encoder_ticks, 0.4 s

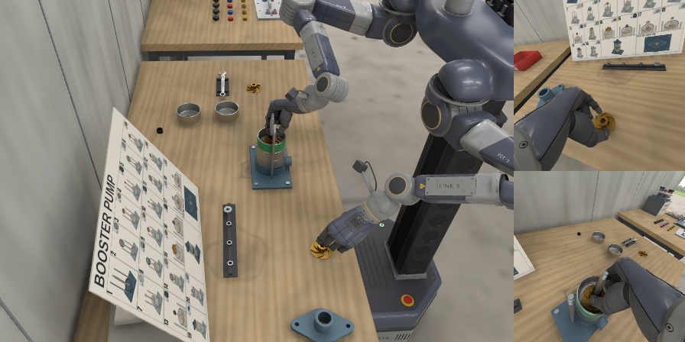R joints 1 99 -106 101 63 -101 167, 457 -1 141, 33 20 -92, 52 -86 0, 8, tips 15 30 124, 16 62 126, 6 44 66, -10 42 59, -21 41 53. L joints 105 90 -133 132 8 -37 114, 339 314 55, 22 -33 -92, -82 -57 1, 19, tips 15 -23 125, 15 -70 125, 6 -44 74, -10 -40 66, -21 -39 59. Torso joints 549. Base. Camera 586 985 959, -6 -71 -70, -100 7 2
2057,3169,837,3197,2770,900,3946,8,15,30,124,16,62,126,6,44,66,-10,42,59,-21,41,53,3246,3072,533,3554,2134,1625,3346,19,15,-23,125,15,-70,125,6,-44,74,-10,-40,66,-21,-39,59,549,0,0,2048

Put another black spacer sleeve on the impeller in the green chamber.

2057,3161,832,3194,2762,903,3948,7,15,29,124,16,61,126,6,44,66,-10,41,58,-21,41,53,3246,3072,533,3554,2134,1625,3346,19,15,-22,124,15,-70,125,6,-43,74,-10,-40,66,-21,-39,59,549,0,0,2048
